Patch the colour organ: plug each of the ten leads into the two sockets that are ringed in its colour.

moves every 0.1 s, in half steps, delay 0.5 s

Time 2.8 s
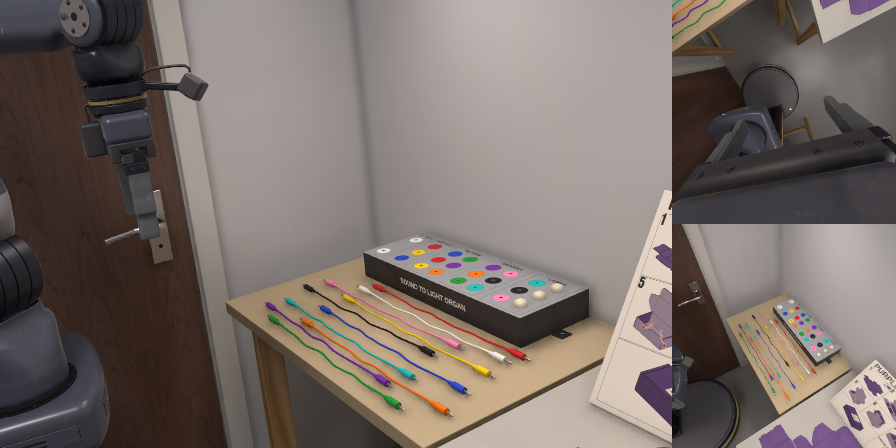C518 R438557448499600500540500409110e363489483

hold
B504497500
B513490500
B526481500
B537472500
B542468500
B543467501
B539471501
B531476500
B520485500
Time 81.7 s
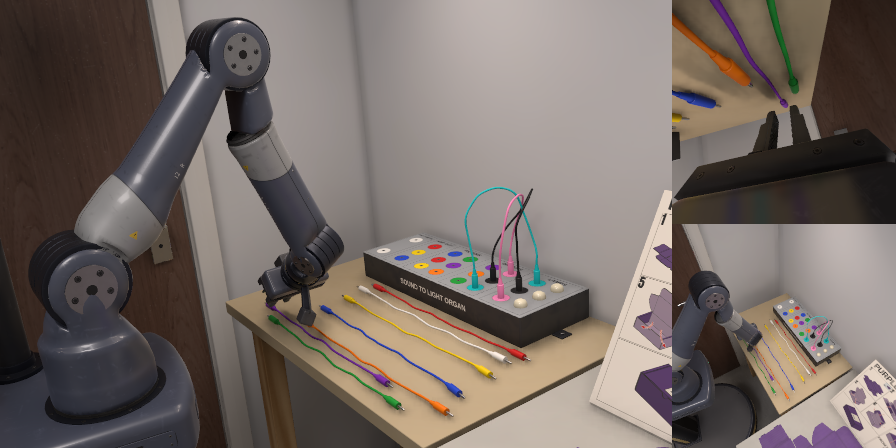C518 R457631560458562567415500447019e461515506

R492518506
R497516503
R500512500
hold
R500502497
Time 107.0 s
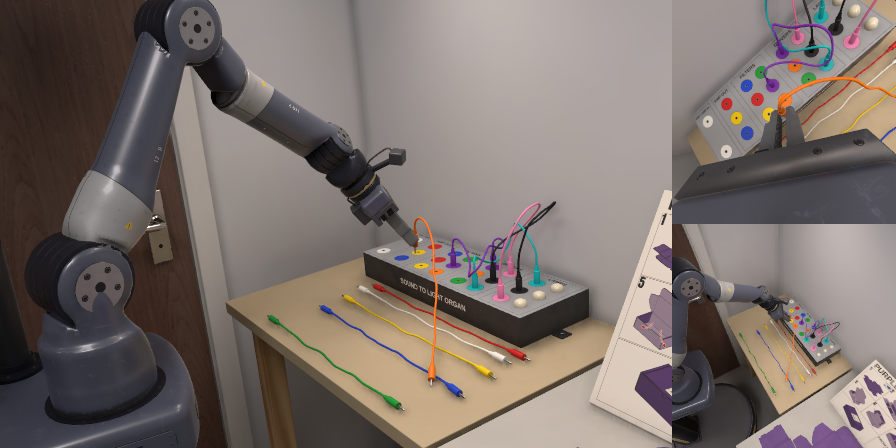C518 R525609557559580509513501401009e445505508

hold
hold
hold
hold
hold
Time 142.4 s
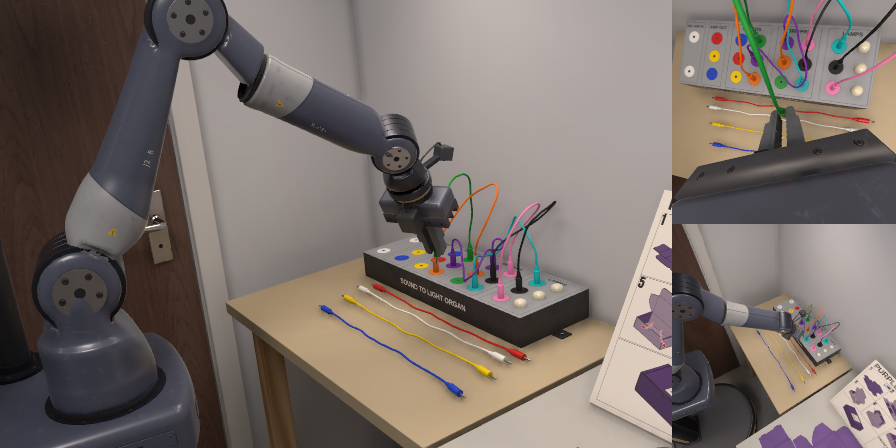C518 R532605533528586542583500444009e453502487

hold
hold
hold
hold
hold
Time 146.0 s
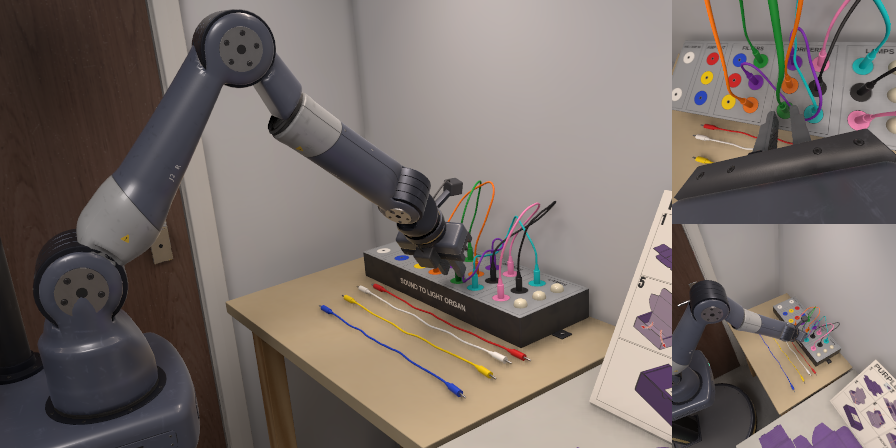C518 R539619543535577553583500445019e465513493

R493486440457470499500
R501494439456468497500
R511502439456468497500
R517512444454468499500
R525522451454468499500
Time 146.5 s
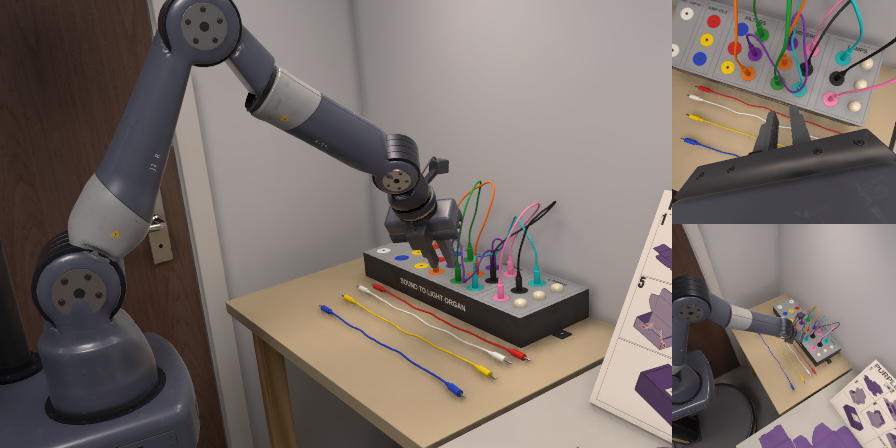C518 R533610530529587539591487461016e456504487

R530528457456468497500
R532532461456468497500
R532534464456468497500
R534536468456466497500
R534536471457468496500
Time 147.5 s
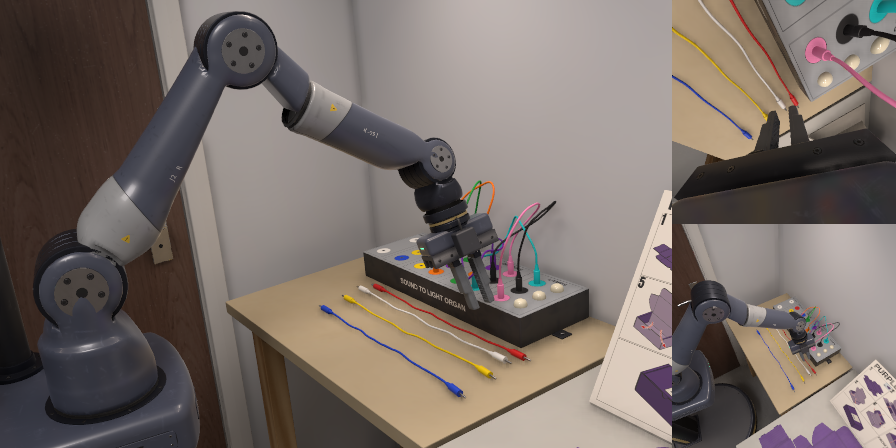C518 R545620504528593476591482537016e465513493

hold
R500500497
R498498499
hold
hold
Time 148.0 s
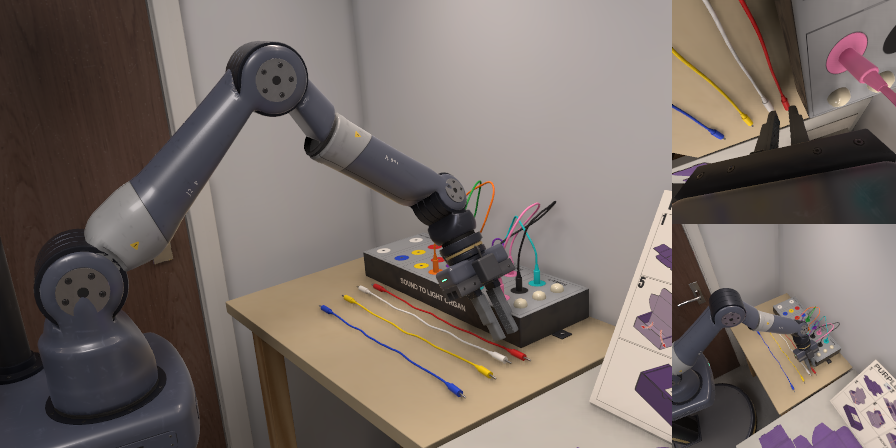C518 R552632499534586462584490553016e474524498

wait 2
R505508494
R510516490500498500500
R509520489
R506518492
R502516494
R500512497
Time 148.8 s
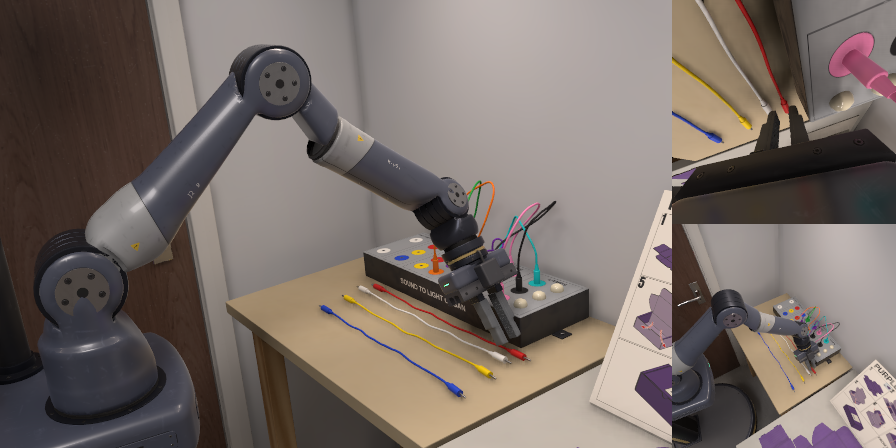C518 R553633499534586463584490553016e475525498

hold
hold
R500506497500500500483
hold
hold
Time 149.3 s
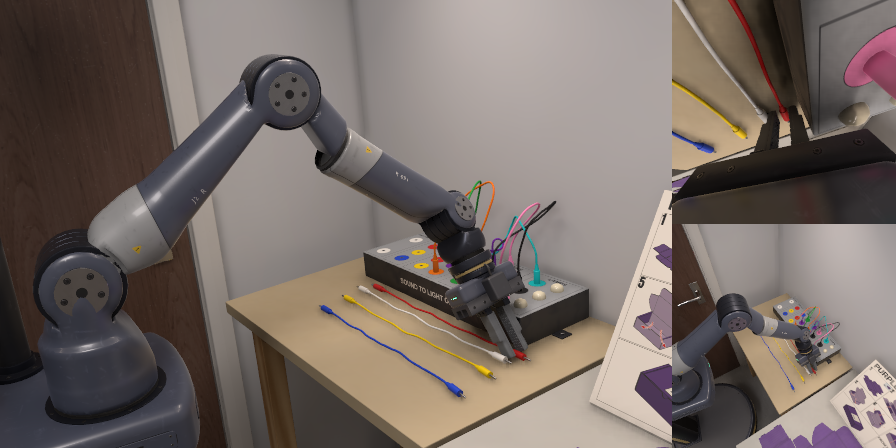C518 R555637497534586463584490554016e478529498

R501506498501500498500
hold
hold
R488484505
R476464514504504498500
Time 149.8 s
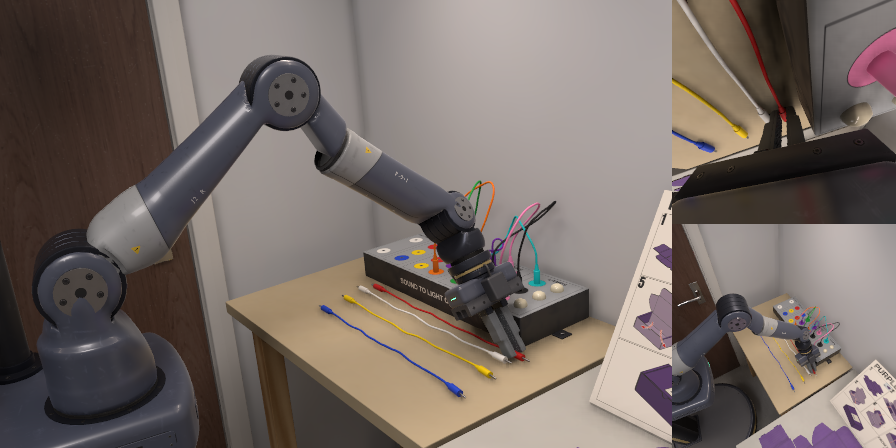C518 R555637497534586462584490553010e478529498

R467452525512512492500
R461454535520520488500
R460458542528530484500
R462462546535536479500
R461466548538538479500
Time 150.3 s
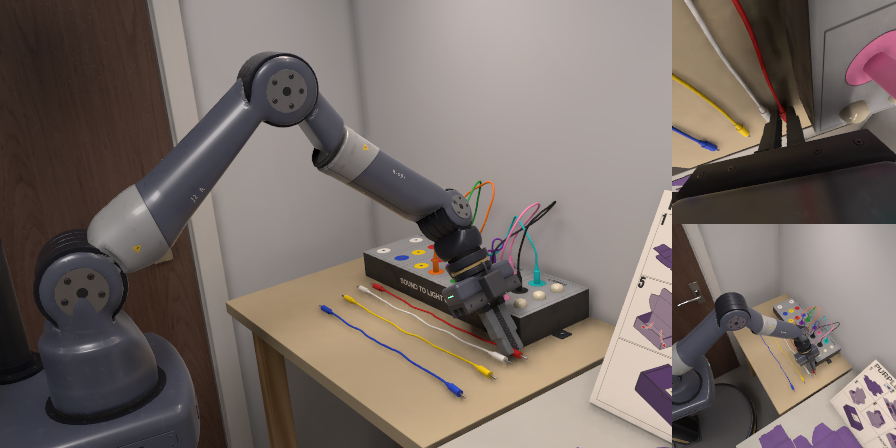C518 R553635498535586463584489553009e477528498

R462468549536536481500
R463470552535536479500
R464470553536538478500
R464472553538538479500
R466474555538538479500
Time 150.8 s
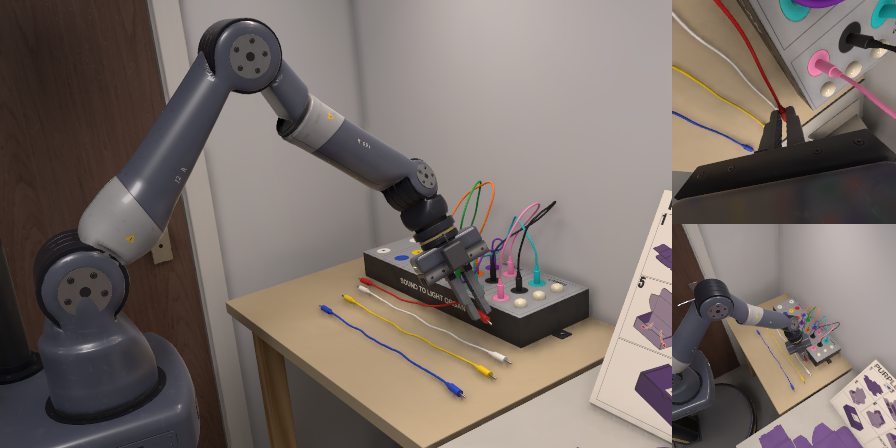C518 R543624509540588475591466525009e466516498

R466474557538538479500
R466474560538538479500
R467476559538538479500
R467476559538538479500
R469476560538538479500
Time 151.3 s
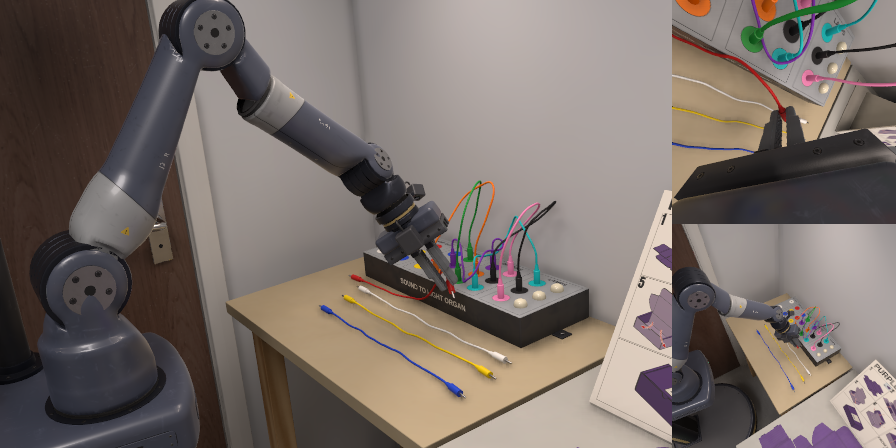C518 R533617524551585489583448479009e454507499

R473478561538538479500
R475480562538540479500
R478482562536538478500
R482482563536538478500
R488484565538538479500
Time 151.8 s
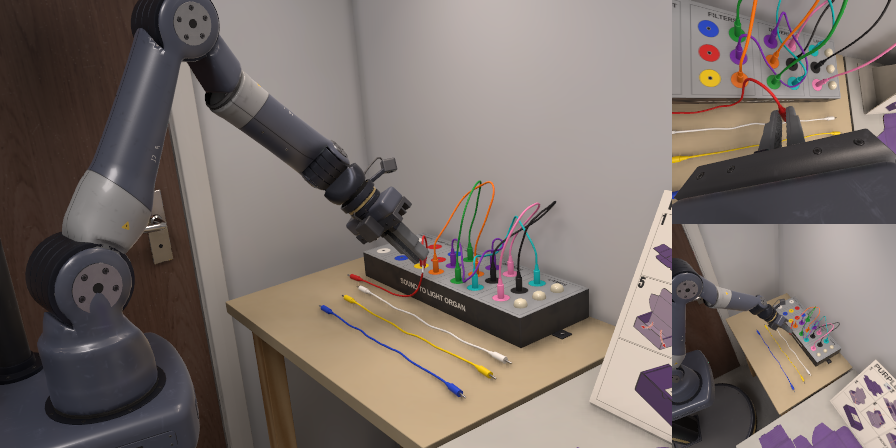C518 R525610540565576496556448435009e445503504

R499492567538538479500
R514498565536538478500
R531508554532534480500
R545520540528526484500
R556532523519516490500
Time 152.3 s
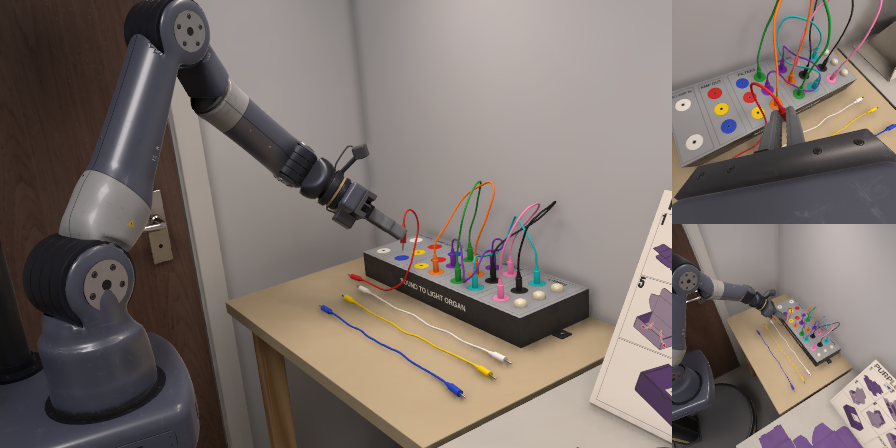C518 R519605558578562494518469407009e440506514

R555538509508508494500
R541538500
R527534496
R511520496
R503506497
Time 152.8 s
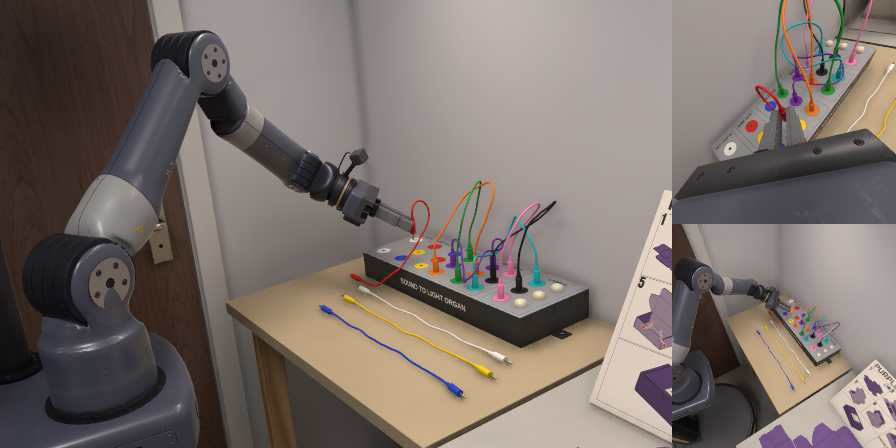C518 R526607573585551486485498401009e443519529

hold
R500498497502500501500
hold
hold
hold
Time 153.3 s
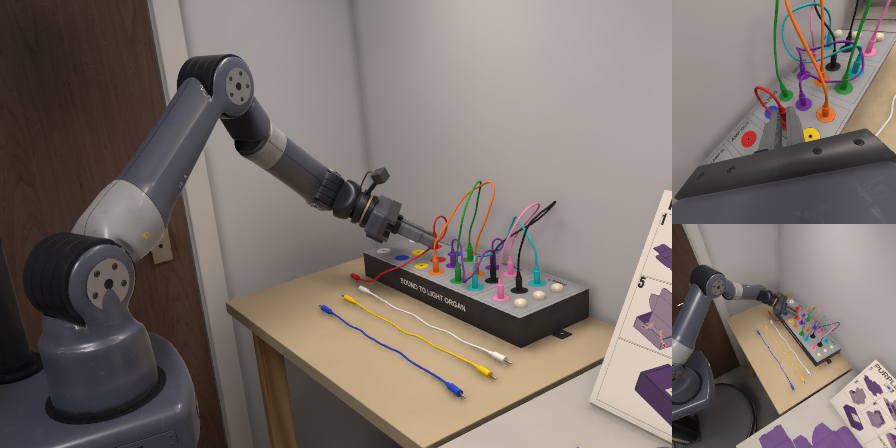C518 R535616574585550485483500401009e450528533

hold
hold
hold
hold
hold
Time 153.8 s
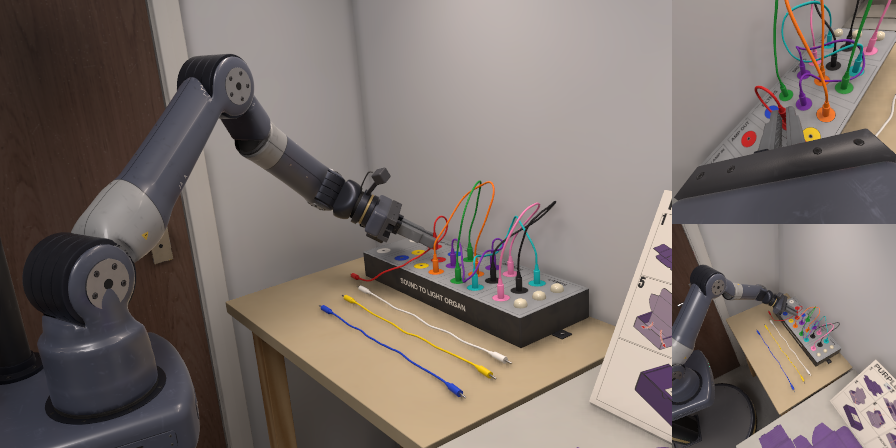C518 R535616574585550485483500401009e450528533

hold
hold
hold
hold
hold
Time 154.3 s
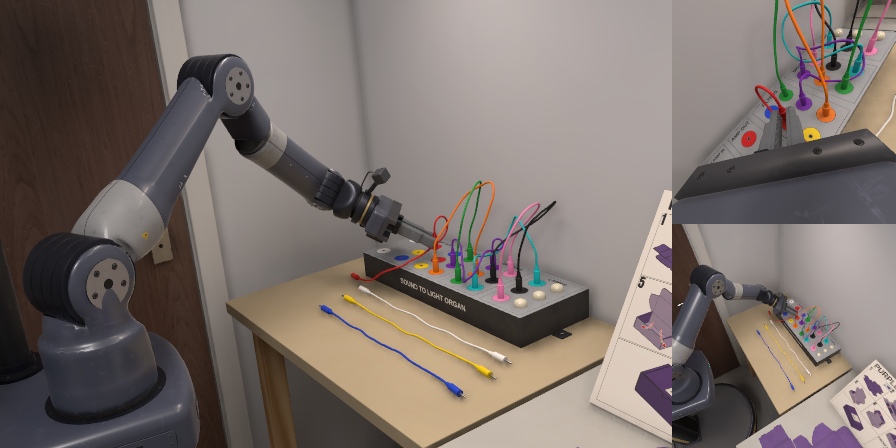C518 R535616574585550485483500401009e450528533

hold
hold
hold
hold
R503496497500500497500
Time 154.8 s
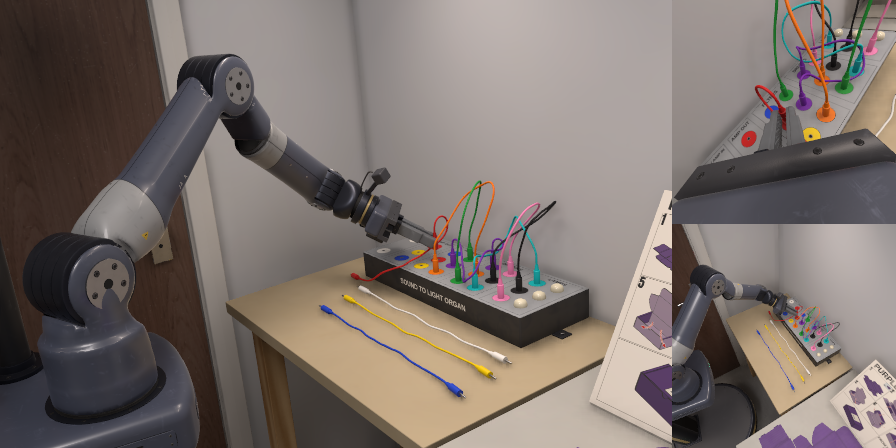C518 R535616574585550485483500401009e450528533

R505494497
R504500498
R501508498
R500512497
R498512496
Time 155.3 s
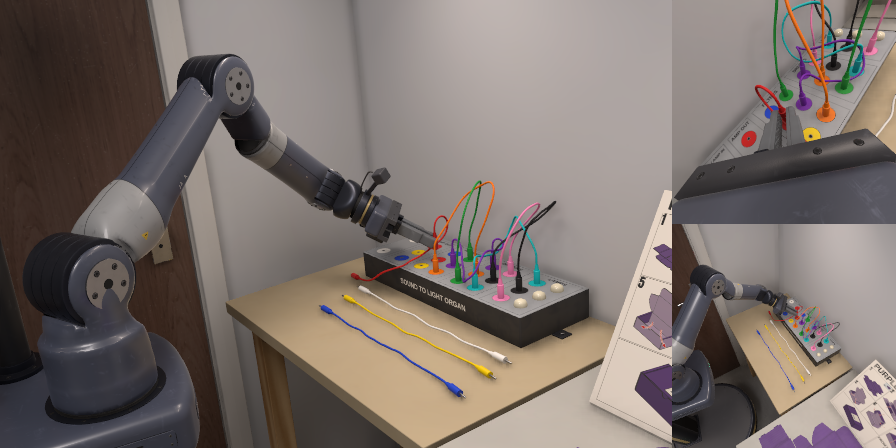C518 R535616574585550485483500401009e450528533

R498514496
R500518497
R500520497
R500522497500500500500
R500522497
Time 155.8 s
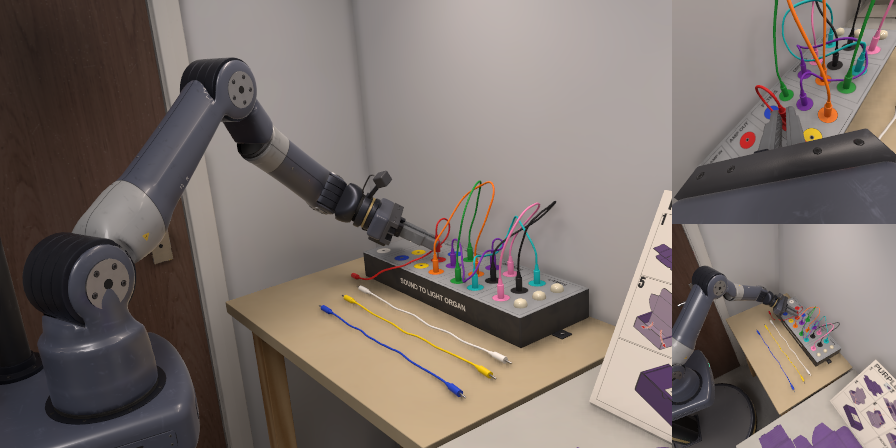C518 R536618574586549485483500401009e451530533

R500520497
hold
hold
R500510497
R500504497
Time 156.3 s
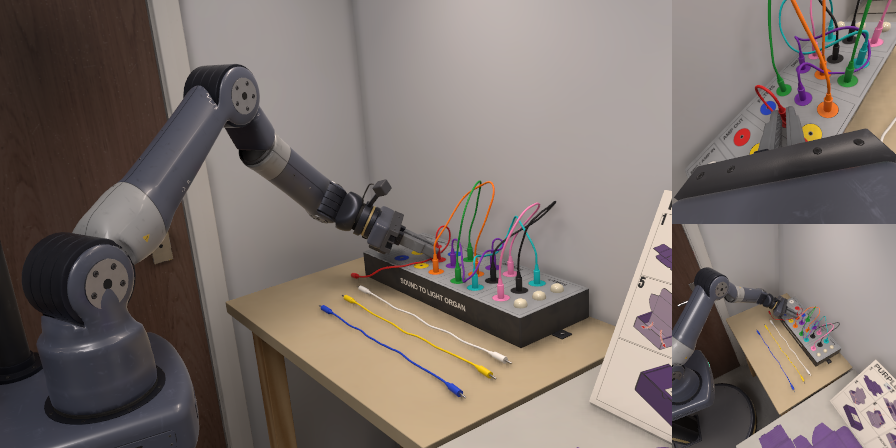C518 R536622574586548485483500402009e452533535

R500500497
R497496497
R497494497
hold
hold
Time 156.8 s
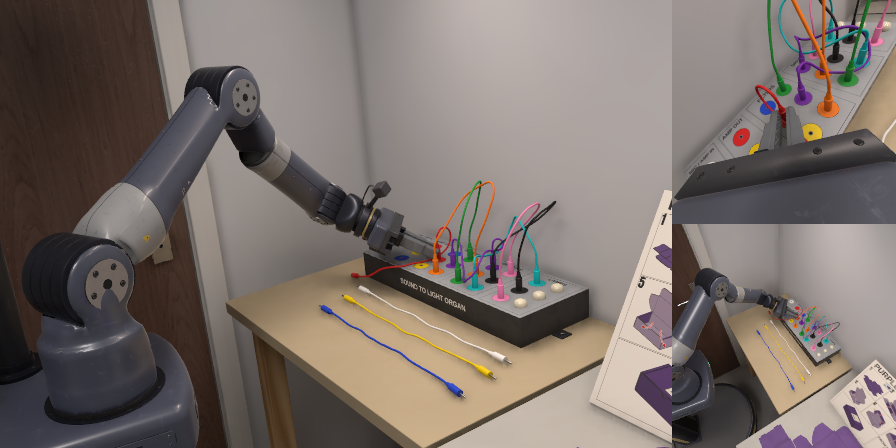C518 R536622574587548485483500402009e452533535

hold
hold
R497494497500500500510
hold
hold
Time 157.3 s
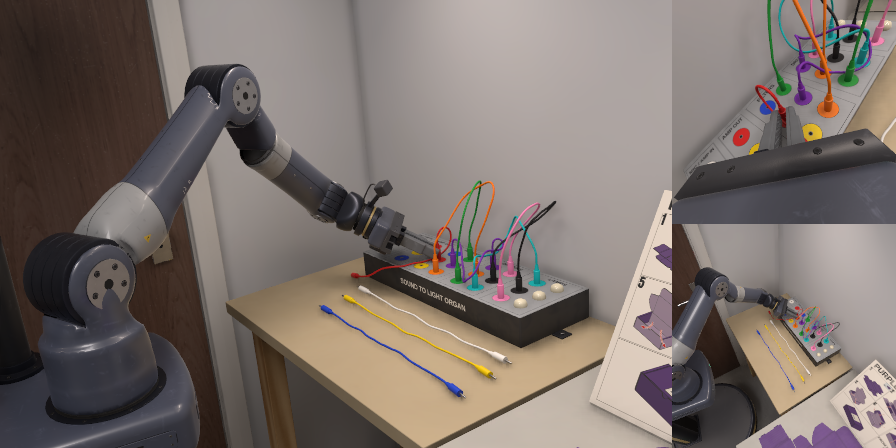C518 R536622574586549485483500401009e452532535

hold
hold
hold
R498496499
R484482500
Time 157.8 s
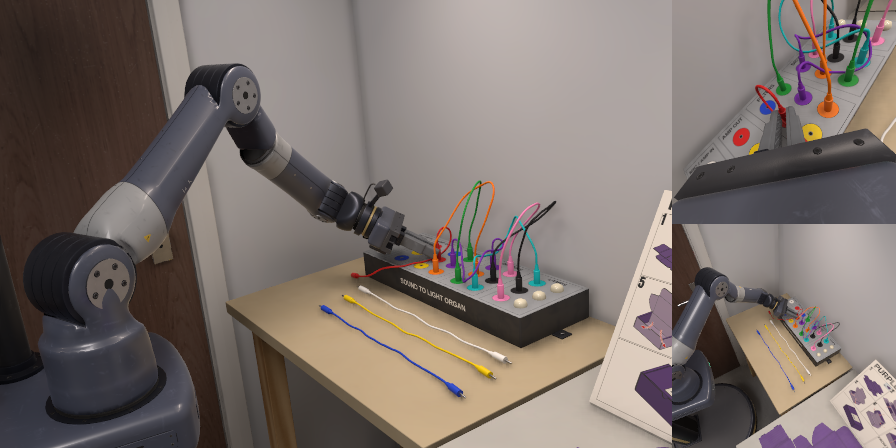C518 R536622574586549485483500401009e452532535

R472466503
R468462505502500501500
R472468503504500508500
R475474503505502522500
R473476504508502535500
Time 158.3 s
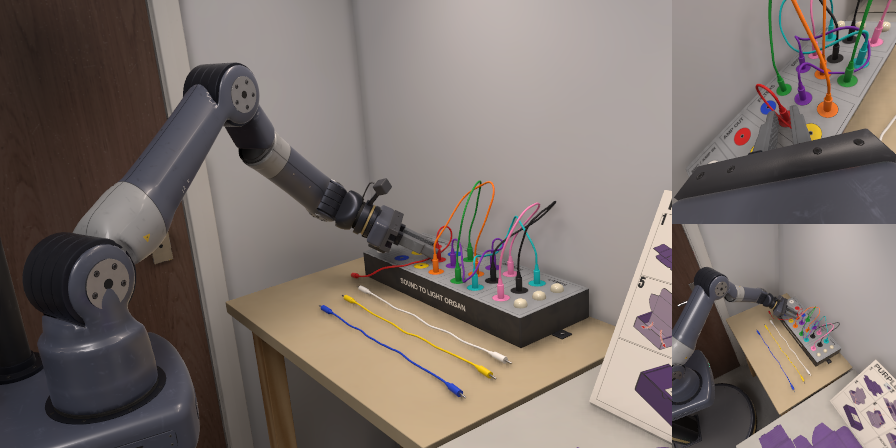C518 R535621574586549485483500402019e451532535

R472478506510502544500
R472478506512504551500
R471480507514504553500
R468484507514504553500
R467484506514502555500
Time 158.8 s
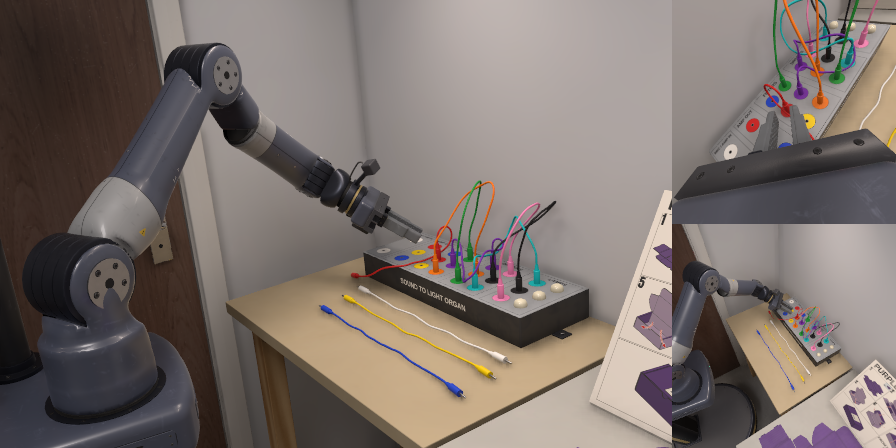C518 R527612576579559486482500402019e446524531

R465486508514502555500
R467488509514502555500
R464492509514504555500
R465494508512504554500
R465494508512502554500
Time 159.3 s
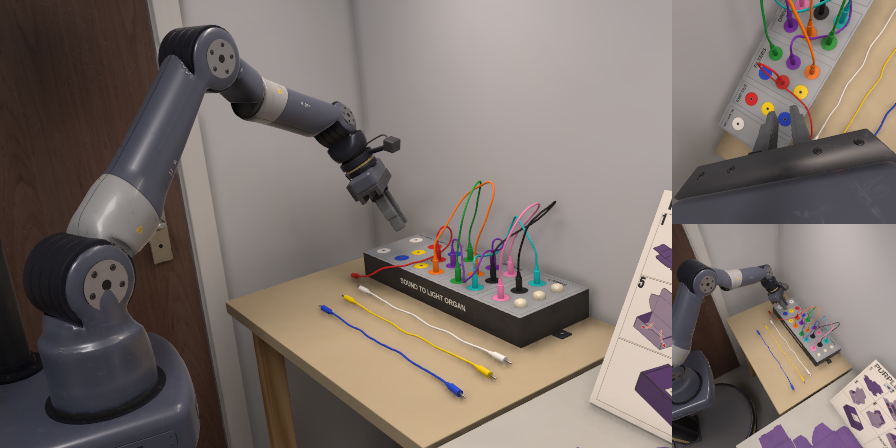C518 R519608578543590493478502402019e447517524

R465496508514504555500
R465498508514504553500
R465498508512502554500
R467498509512502551500
R467500509510502542500
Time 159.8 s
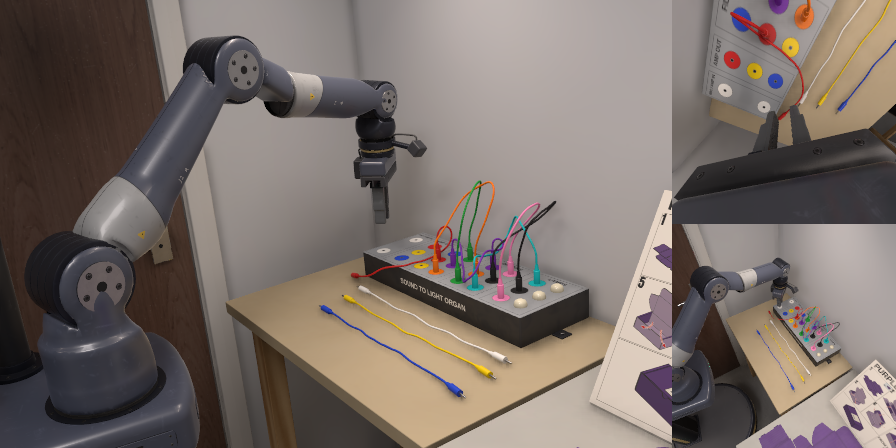C518 R510605581492600505474503403019e456522521

R465502508507502529500
R467504509504502517500
R468506507
R481502505
hold
